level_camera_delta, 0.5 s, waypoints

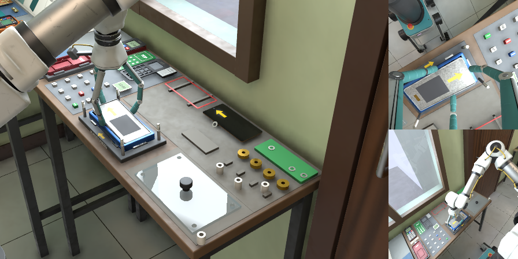R -201 739 1088, -4 100 7, 40 -4 92, 84, tips 0 -48 199, 41 24 200, -42 24 200. Base. Camera 782, 0 59 81, 100 -1 0

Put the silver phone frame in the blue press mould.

R501500499500500500515t500493500i506503500m492504500 B500500500
